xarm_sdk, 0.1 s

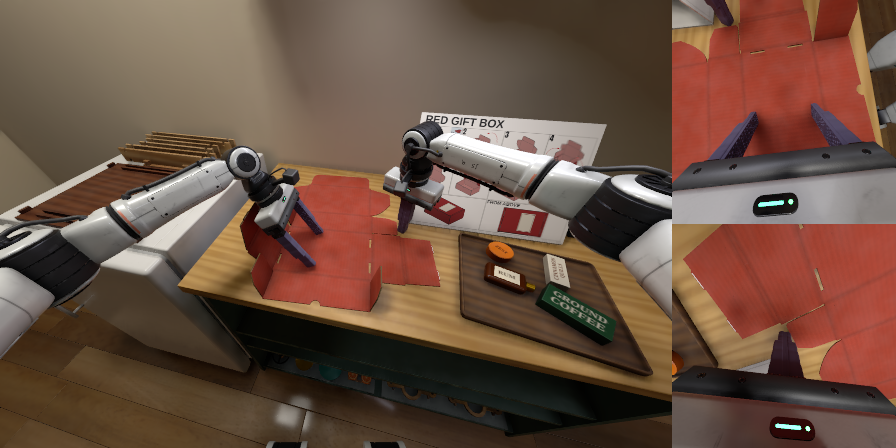R 605 -190 15, 6 -7 -100, 68 73 -1, 0. L 535 57 19, -6 -50 -86, -99 13 0, 99. Base. Head 0 43. Camera 151 0 458, 73 0 -69, 0 -100 0
right.set_servo_cartesian([604.6, -189.9, 14.6, -179.6, 5.2, 137.3])
right.set_gripper_position(0)
left.set_servo_cartesian([535.0, 56.9, 19.1, -179.9, -30.3, -97.4])
left.set_gripper_position(659)
base.move(0.0, 0.0, 0.0)
head.move(-0.1, 43.5)

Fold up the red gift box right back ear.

right.set_servo_cartesian([605.6, -184.6, 22.2, -180.1, 4.9, 137.4])
left.set_servo_cartesian([533.5, 55.5, 7.4, -180.0, -29.9, -97.3])
left.set_gripper_position(661)
